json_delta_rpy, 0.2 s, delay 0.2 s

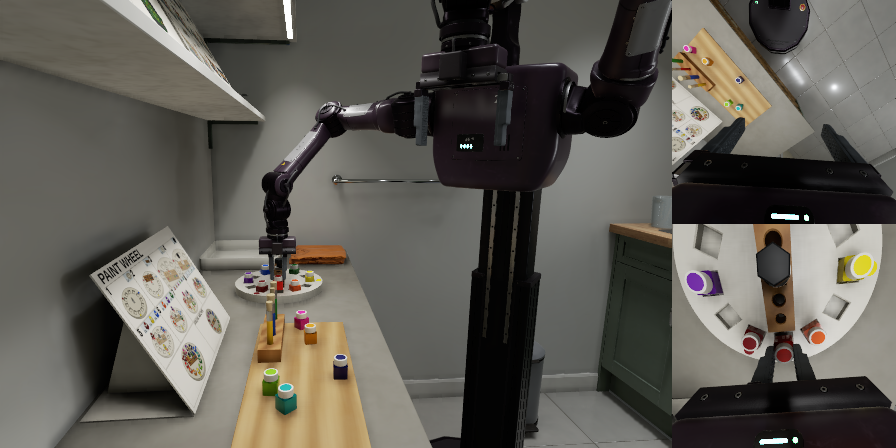R 244 -578 77, 1 0 -100, -71 71 0, 25. L 490 82 486, 0 0 -100, 0 100 0, 110. Base. Camera 1091 334 470, -77 -62 -18, -63 78 1

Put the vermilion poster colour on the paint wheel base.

{"right": {"position": {"x": 0.4, "y": 0.1, "z": -4.1}, "grip": 0.00}}
